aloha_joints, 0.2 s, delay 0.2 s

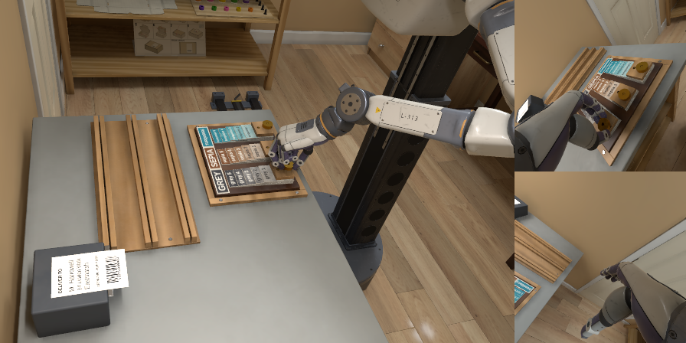R joints 92 41 -79 120 -119 92 -104, 519 -114 358, 0 0 -100, 100 0 0, 96, tips 15 -12 123, 21 106 124, 4 106 125, -13 107 122, -28 104 102. L joints 22 70 -65 126 21 -43 48, 382 235 50, -1 1 -100, -90 44 1, 18, tips 15 -29 125, 24 -63 125, 6 -60 125, -10 -43 56, -22 -42 51. Torso joints 807. Camera 799 936 731, -33 -67 -67, -94 29 17
[0.386, 1.225, -1.135, 2.206, 0.361, -0.750, 0.834, 0.18, 0.015, -0.029, 0.125, 0.024, -0.063, 0.125, 0.006, -0.060, 0.125, -0.010, -0.043, 0.056, -0.022, -0.042, 0.051, 1.610, 0.723, -1.380, 2.093, -2.068, 1.599, -1.822, 1.00, 0.015, -0.012, 0.123, 0.021, 0.106, 0.124, 0.004, 0.106, 0.125, -0.013, 0.107, 0.122, -0.028, 0.104, 0.102, 0.807]

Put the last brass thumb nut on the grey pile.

[0.750, 1.269, -1.449, 2.062, 1.125, -0.485, -0.166, 0.03, 0.016, -0.047, 0.120, 0.022, -0.054, 0.123, 0.006, -0.052, 0.122, -0.010, -0.043, 0.056, -0.022, -0.042, 0.051, 1.612, 0.722, -1.378, 2.091, -2.066, 1.600, -1.824, 1.00, 0.015, -0.012, 0.123, 0.021, 0.106, 0.124, 0.004, 0.106, 0.125, -0.013, 0.107, 0.122, -0.028, 0.104, 0.102, 0.806]
